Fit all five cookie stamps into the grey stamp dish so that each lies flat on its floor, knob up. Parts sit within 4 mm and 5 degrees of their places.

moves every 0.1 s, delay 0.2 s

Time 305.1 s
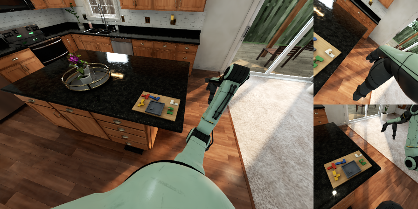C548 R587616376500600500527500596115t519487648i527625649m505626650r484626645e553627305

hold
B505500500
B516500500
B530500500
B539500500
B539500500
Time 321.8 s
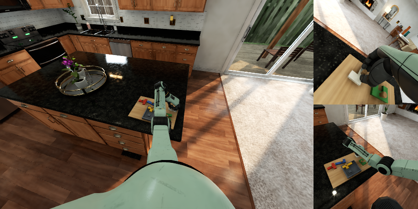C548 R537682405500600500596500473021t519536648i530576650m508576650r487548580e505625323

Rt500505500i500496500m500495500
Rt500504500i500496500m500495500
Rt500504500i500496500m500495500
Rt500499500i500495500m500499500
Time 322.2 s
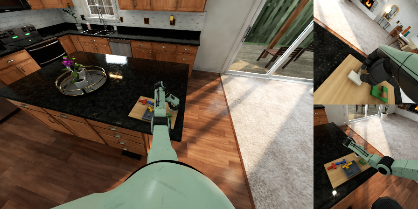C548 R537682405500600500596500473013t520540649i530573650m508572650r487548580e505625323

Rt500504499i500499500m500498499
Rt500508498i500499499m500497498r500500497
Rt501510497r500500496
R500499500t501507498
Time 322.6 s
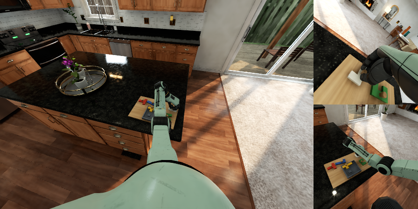C548 R537682405500600500596500473010t520540649i531570650m508570650r487548580e505625323

R500493500t500507498i499496499m500496499r500500496
R500485500
R500476500r500500497
R500472499m499496498r500501497
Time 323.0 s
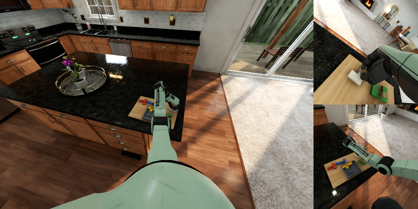C548 R537681405500600500596500473009t520543648i531571650m508570650r487548575e505625323

R500481500t500508498r500501497
R500493500i499495499m500495498r500501497
Rt501509497r500501497
Ri499495498
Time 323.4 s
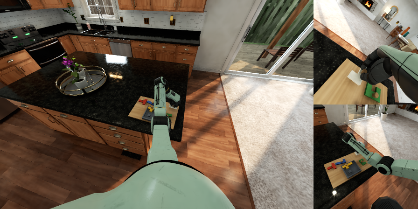C548 R537671405500600500596500473008t520542649i531571650m508569650r487549571e505624324

R500499500500498500500r500501498
R498494500500493500500r500502499
R495490499500487500500
R492492497500483500500
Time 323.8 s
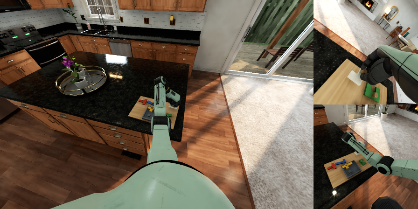C548 R537671405500600500597500474008t520542648i531570650m509569650r487550568e505624323

R491497496500481500500
R490499497500481500500
R490499497500481500500
R490500497500481500500
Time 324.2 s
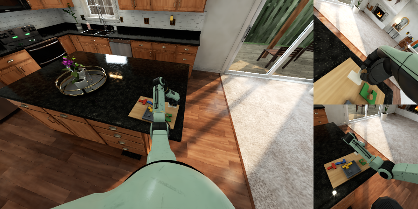C548 R534668404500600500600500498008t520542648i531570650m509569650r487552568e504632318

R490501497501481500500
R490500497501481500500
R491500497500481500500
R491500497500481500500
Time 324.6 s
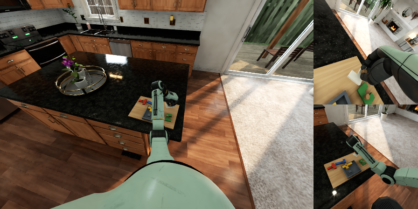C548 R530667403500600500596500527008t520542648i531570650m509569650r487552568e503640310

R491500497500481500500
R490500497500481500500
R490500497501482501500
R490500497501481501500
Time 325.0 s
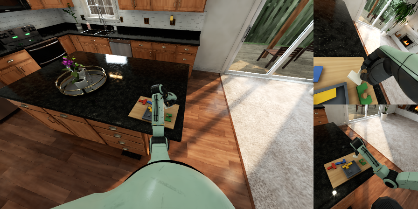C548 R526667402501600500584499554008t520542648i531570650m509569650r487552568e503646303

R491500497500481500500
R491500497500481500500
R490500497500481501500
R490500497500481501500
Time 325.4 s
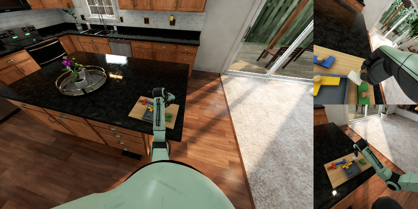C548 R521667401500600501565499576008t520542648i531570650m509569650r487552568e504650298

R491500497500481500500
R491501497500481500500
R490500497500481501500
R490499497500481501500
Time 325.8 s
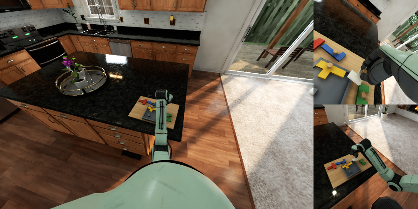C548 R517667399500600500540499592008t520542648i531570650m509569650r487552568e506652294

R491500497500482501500
R491500497500481501500
R491500497500481501500
R490500498500481501500
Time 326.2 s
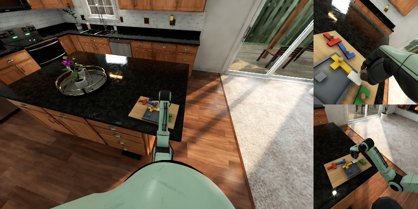C548 R512667398500600500512500599008t520542648i531570650m509569650r487552568e508653293

R490500498500481501500
R491500497500481500500
R491500497500481500500
R490499497500481501500
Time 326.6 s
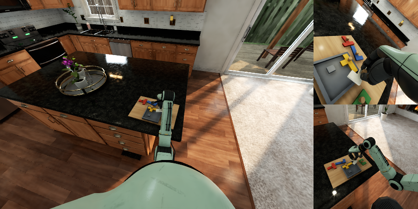C548 R508667397499600500482499598008t520542648i531570650m509569650r487552568e510652293

R490499497500482501500
R491500497500482501500
R491500498500481501500
R491500498499481500500
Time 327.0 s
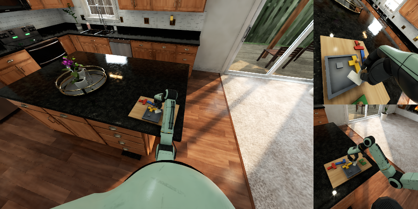C548 R504667395499600500454499589008t520542648i531570650m509569650r487552568e512651296

R490501497499481500500
R490500497500481501500
R490500497500481501500
R490500497500481500500
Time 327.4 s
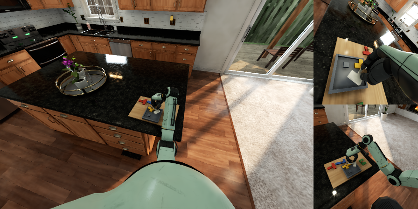C548 R499668394499600500430500572008t520542648i531570650m509569650r487552568e513648300

R490501497499481500500
R491501498499481501500
R492500498500482501500
R494500498500484500500
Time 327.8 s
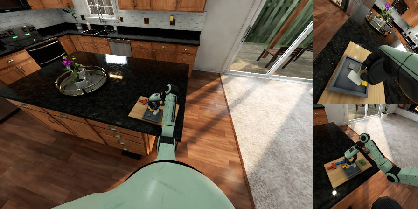C548 R495668393499600499412499548008t520542648i531570650m509569650r487552568e513644305

R496502499500487500500
R498508500500492500500
R499515500
R500517499
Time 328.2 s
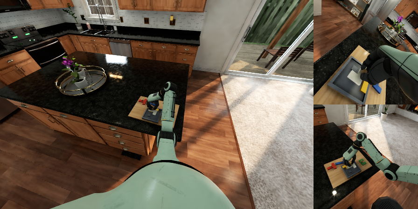C548 R492668392499600499403499525008t520542648i531570650m509569650r487552568e513640310

R500514499
R500508500
hold
hold
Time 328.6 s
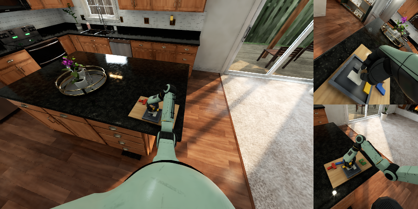C548 R492675392499600499403499523008t520542648i531570650m509569650r487552568e513641309

hold
R501501499501500501500
R501503499503500501500
R501504500
R500505500t500508498m499495498
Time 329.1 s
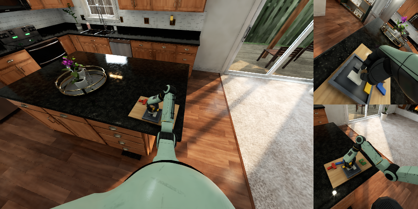C548 R492676392498600500403498523008t520542648i531570650m509569650r487552568e513641308

R500505500
R500506500
R500505500
R500504499
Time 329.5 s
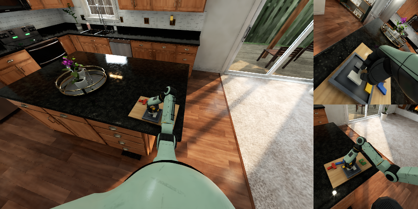C548 R492678392498600502403498523008t520542649i531570650m508569650r487552568e513642307

R500502499
R500501500
hold
hold
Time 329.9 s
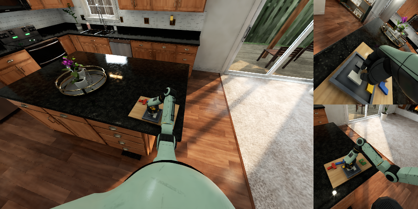C548 R492680392498600501403498523008t520542649i531570650m508568650r487552568e513643306

Rt500507498i499497499m500497498
Rt500502500i500499500m500499500
Rt500499500i500501500m500501500
hold
Rt500499500i500501500m500501500
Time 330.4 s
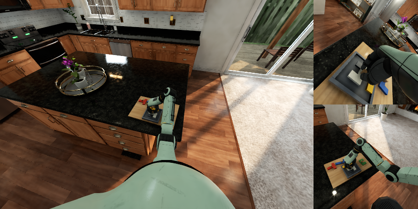C548 R492680392498600502403498523009t520542649i531571650m508569650r487552568e513643306

Rt500499500i500501500m500501500
Rt500497500i500503500m500503500
Rt500496500i500504500m500504500
Rt500497500i500502500
Rt500499500m500503500r500498505
Rr500497508
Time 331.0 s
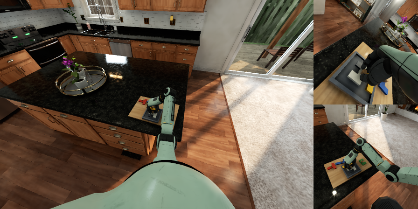C548 R492680392498600502403498523016t520538649i531574650m508572650r487552568e513643306

Rr500497508
Rr500499506
Rr500499504
Rr500500503
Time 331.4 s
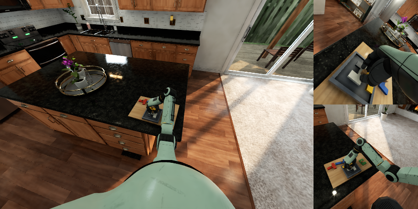C548 R492680392498600502403498523019t520537649i531575650m508575650r487549575e513643306

R500498500
R500488500r500500501
R500478501t500499500i500502500m500501500
R500478508500503500500t500497500i500503500m500503500
